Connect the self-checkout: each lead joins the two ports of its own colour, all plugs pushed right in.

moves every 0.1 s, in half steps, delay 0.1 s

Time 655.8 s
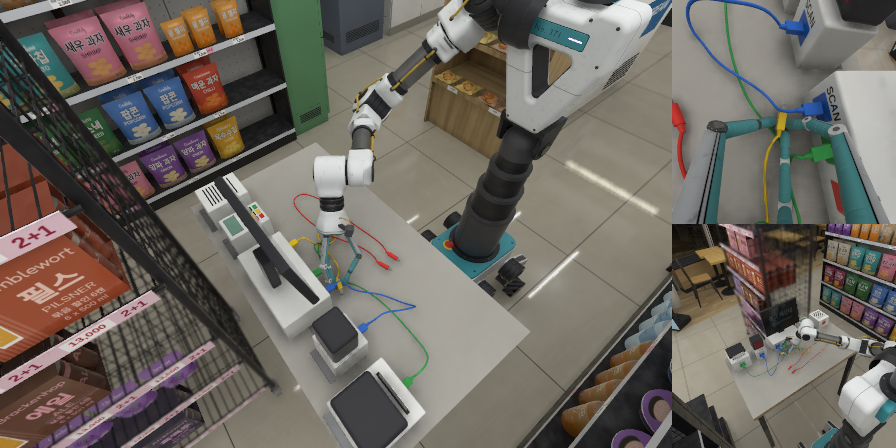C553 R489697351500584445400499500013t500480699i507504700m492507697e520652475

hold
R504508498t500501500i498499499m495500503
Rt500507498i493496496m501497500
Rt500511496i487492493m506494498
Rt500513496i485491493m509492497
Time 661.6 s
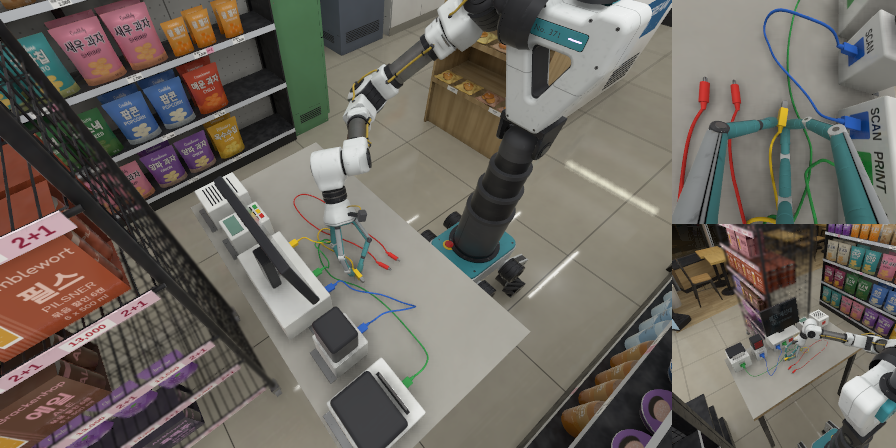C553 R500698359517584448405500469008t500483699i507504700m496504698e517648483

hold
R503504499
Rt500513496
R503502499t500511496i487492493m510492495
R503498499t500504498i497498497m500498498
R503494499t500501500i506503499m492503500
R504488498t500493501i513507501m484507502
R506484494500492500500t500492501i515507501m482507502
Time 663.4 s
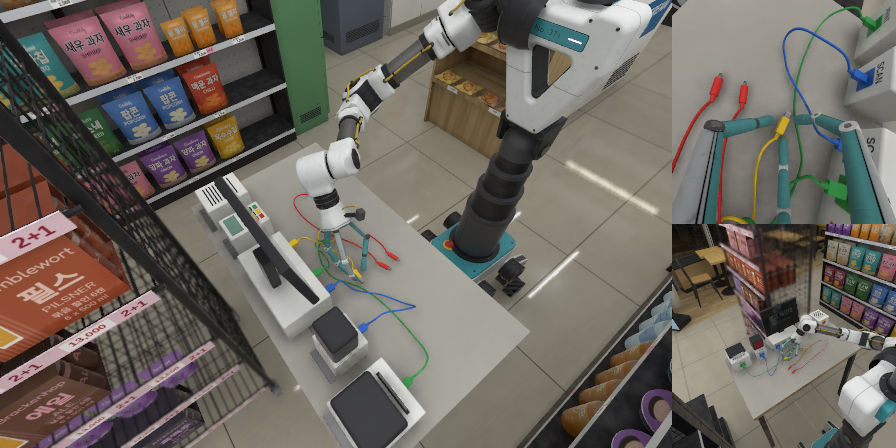C553 R502695357529584454415500447034t500477700i520512700m479511699e513643476

R503508495t500503499i496498499m502500500
R501512494500502500500t500507498i491495497m508495498
R501512494t500511497i487492496m513492496
R503510495t500507499i491495498m507495498
Rt500507499i492495498m506495498
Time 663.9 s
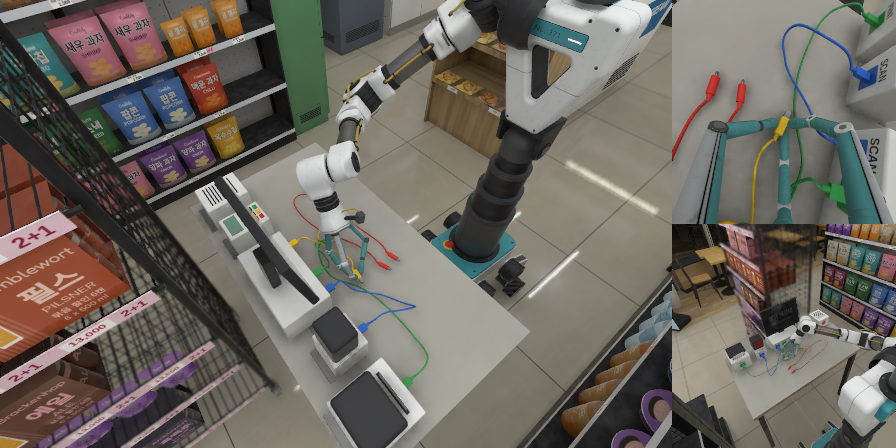C553 R502697356529584454415500447013t500485698i510506697m490507697e513644475

R503506499t500506499i496496499m502497500
R503506499t500507498i497495499m503497499
R503508499t500509497i496494498m504496498
R504510498i495493497m504495498
R504510498i496493497m503495498
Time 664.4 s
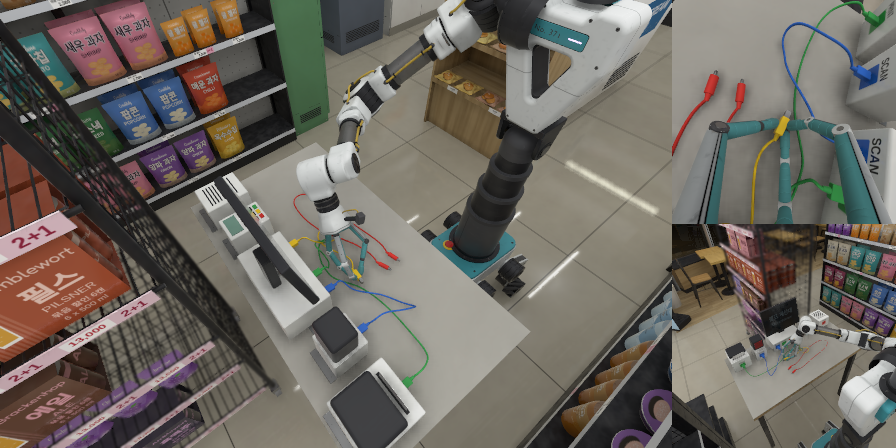C553 R502698356529584454415500448010t500486698i507506697m492506696e514644475

R502510497t500509497m502495499
Ri497492498m501495499
R504508498m500495500
hold
Rt500509497i498492498m498495500
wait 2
R504500498t500518494i490486494m506490497
R502488501t500525490i482481489m515485492
R492466514499506497500t500525490i482481489m515484492
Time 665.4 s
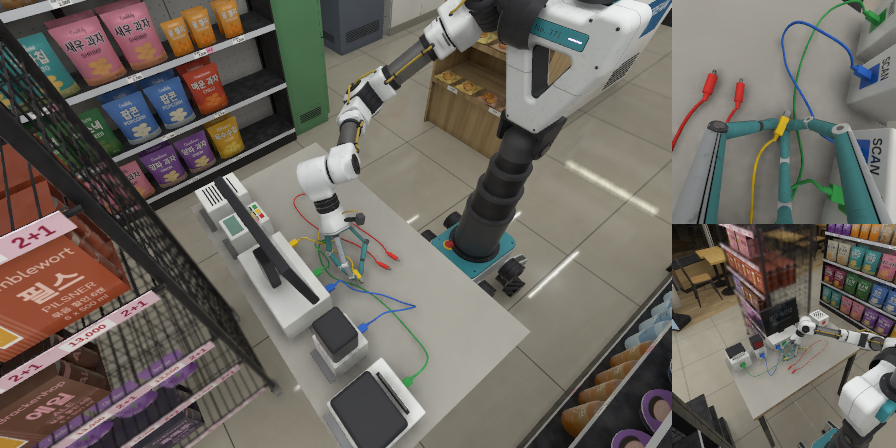C553 R502698356528584454415500448008t500485697i507505696m494505695e514644475

R480444530496514495500t500527490i481480489m515483492
R468438548493532489500i482480489
R463450562490548481500t500526490i483480489m514484492
R458466566487560474500
R458476566484564468500i484479489m513483492
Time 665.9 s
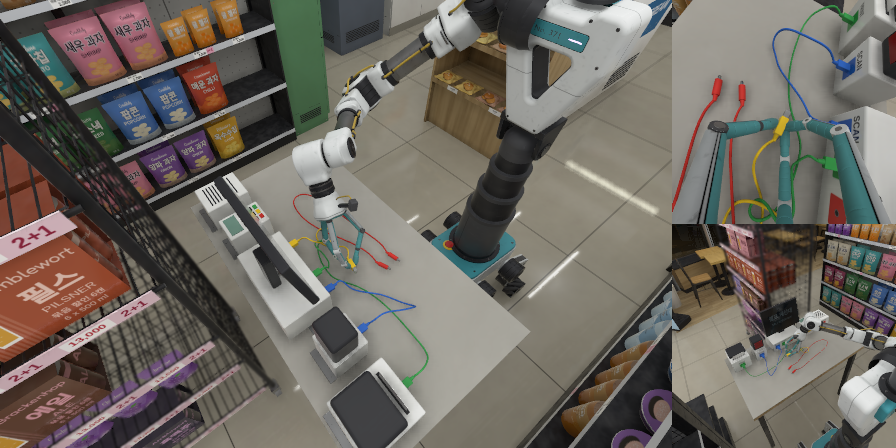C553 R497690361526581448409503460006t500485697i505504696m495504695e513643483

R460484562482566467500e537512604
R461490561481564464500
R460492558481562461500i485479489m511484492
R461494556478560458500
R461496556476560457500
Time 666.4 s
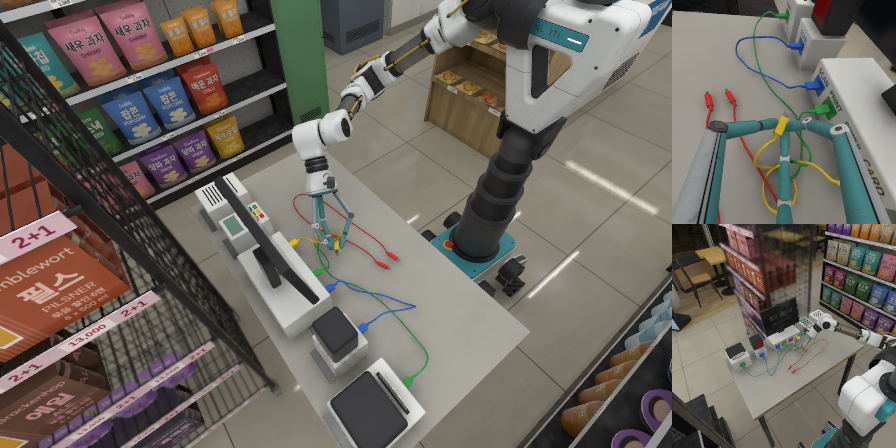C553 R488686372516569430403524501006t500485697i505504696m495504696e521646503

R461500556476558454500i486478489m510483493
R461500556474554453500
R461502556470552451500
R459504555470550448500
R459504555468548447500t500527489i487478490m509483494
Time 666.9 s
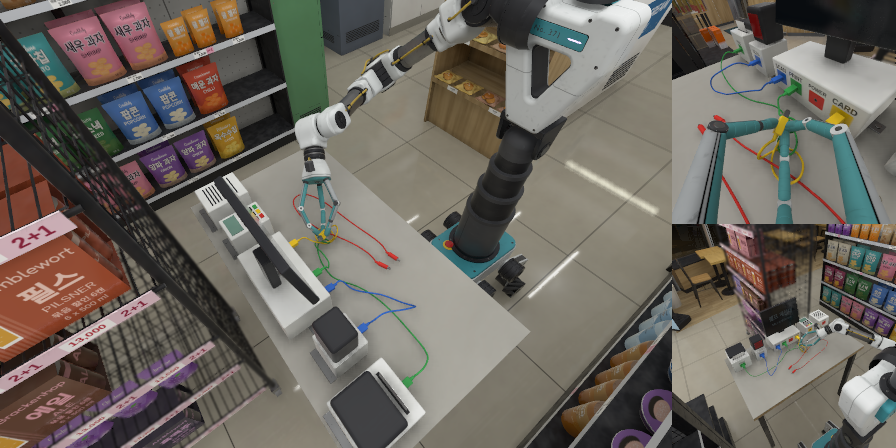C553 R479685382505552415422555529006t500485697i505504696m495504696e531649517

R458506554468544447500
R458506554466542446500
R455508555464538445500i488477490m508483494
R451508557464536442500
R448510558461532443500
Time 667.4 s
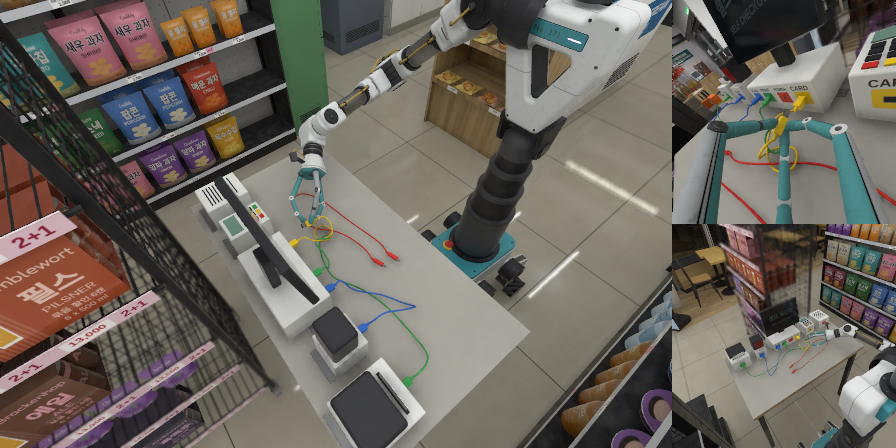C553 R469685393494532406458585532006t500485697i505503696m495504696e542652524

R442512561461530443500
R430518566462526449500
R417522568467520453500i489477490m507482494
R415526553477512468500
R424524533
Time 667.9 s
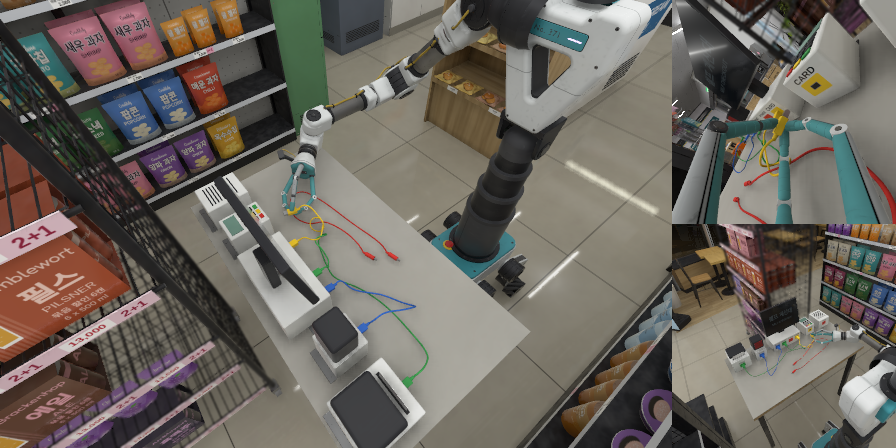C553 R456687405483512402498599513006t500485697i505503696m495504696e548659520

R451516513
Rt500528489i489478491m506482494
R492500502500502500500
hold
R502498501
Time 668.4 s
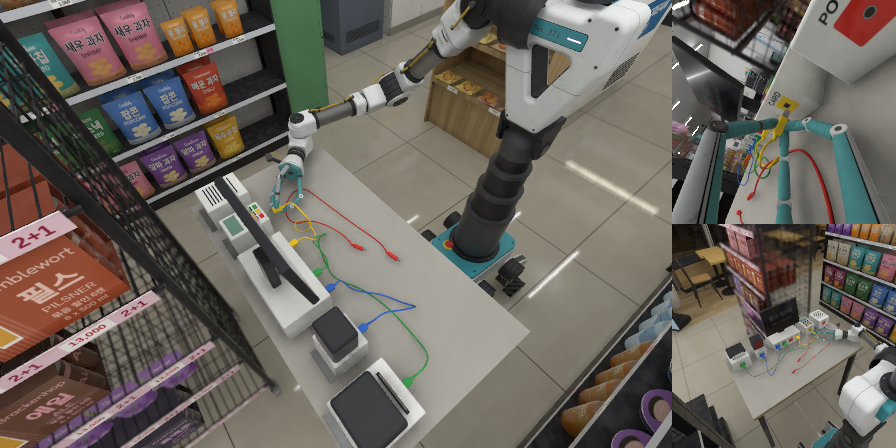C553 R445690409481508402506600507006t500485697i505503696m495504696e543660512

R503498499
hold
hold
hold
R498496496t500537483i483474486m513477490
